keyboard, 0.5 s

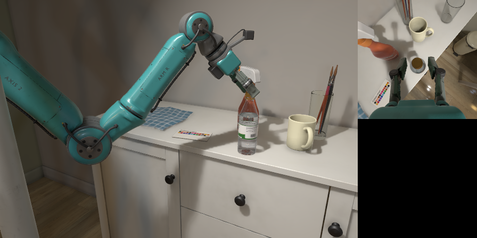R 194 189 770, 66 74 14, 21 0 -98, 48. Camera 388, -1 33 94, 100 3 0

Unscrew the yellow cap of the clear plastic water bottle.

> d1 x48
